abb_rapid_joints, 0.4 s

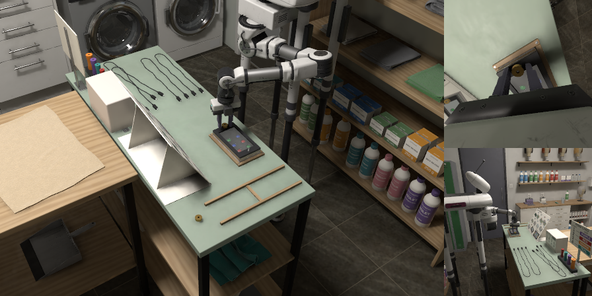R joints -95 100 88 134 81 84 -103, 544 156 56, 0 -1 -100, -90 44 0, 32. Torso joints 624. Base. Camera 1572 1233 1287, -51 -54 -68, -74 68 2
MoveAbsJ [-95.3,100.1,87.9,134.4,80.9,84.2,-102.5], vmax, fine, tool0;
g_MoveTo 32.5;
Set_torso [623.9];
Set_base [0.0,0.0,0.0];

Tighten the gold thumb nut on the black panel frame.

MoveAbsJ [-95.1,102.5,88.9,134.1,79.7,82.0,-139.9], vmax, fine, tool0;
Set_base [0.0,0.2,0.0];
